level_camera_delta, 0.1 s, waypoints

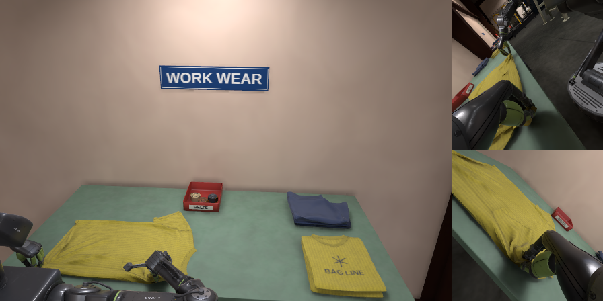R -274 957 1029, -4 99 15, -19 -15 97, 0, tips 14 36 125, 21 50 126, 5 52 126, -13 48 122, -27 49 109. L -779 956 1062, 13 99 -3, -98 14 16, 0, tips 17 -39 125, 23 -53 127, 2 -49 126, -12 -47 121, -27 -49 110. Base. Camera 994, 0 37 93, 100 0 0

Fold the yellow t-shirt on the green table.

R500500500500500500500t504536482i499481491m500489494r500500500 L500500500500498499500t502466484i496521490m503511494r500499500l500499500 B500500500
